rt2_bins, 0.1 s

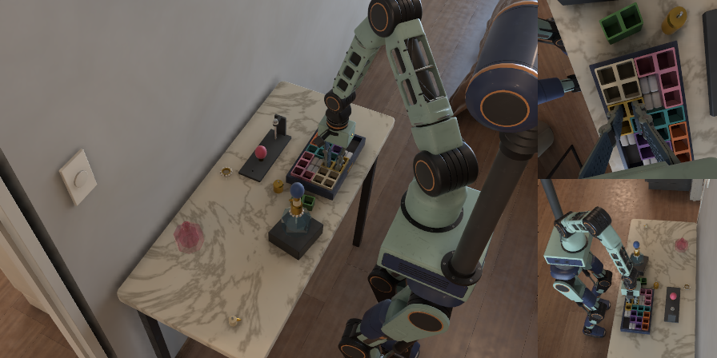R 367 -209 46, 0 0 -100, 100 0 0, 21. Base. Camera -28 911 1395, 31 -56 -77, -88 -47 -2

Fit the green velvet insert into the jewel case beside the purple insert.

0 128 128 140 128 128 128 216 128 128 128
